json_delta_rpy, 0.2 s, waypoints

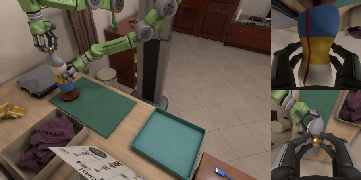R 564 -341 357, 0 0 -100, 98 18 0, 20, tips 19 -18 147, 18 18 147, -18 18 147, -18 -18 147. L 562 -339 185, 76 -55 -35, 59 81 0, 75, tips 18 46 147, 18 -45 147, -18 -44 147, -18 37 147. Base. Camera 1015 364 739, -65 -31 -69, -43 90 -1

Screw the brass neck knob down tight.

{"right": {"position": {"x": 0.3, "y": -0.4, "z": 0.4}, "rotation": {"roll": 0.1, "pitch": 0.0, "yaw": 26.0}, "thumb": {"thumb_x": 0.0, "thumb_y": 0.1, "thumb_z": 0.0}, "index": {"index_x": 0.0, "index_y": -0.4, "index_z": -0.1}, "middle": {"middle_x": 0.0, "middle_y": 0.2, "middle_z": -0.1}, "ring": {"ring_x": 0.0, "ring_y": -1.3, "ring_z": 0.3}}, "left": {"position": {"x": -0.9, "y": 0.4, "z": -0.1}, "rotation": {"roll": -0.1, "pitch": 0.0, "yaw": 0.5}, "grip": 0.48, "thumb": {"thumb_x": 0.2, "thumb_y": -12.5, "thumb_z": -0.9}, "index": {"index_x": 0.0, "index_y": 18.9, "index_z": -2.0}, "middle": {"middle_x": 0.0, "middle_y": 19.1, "middle_z": -2.1}, "ring": {"ring_x": 0.0, "ring_y": -18.9, "ring_z": -3.8}}, "base": {"forward": -0.1, "left": -0.2, "turn_left": 0.0}}
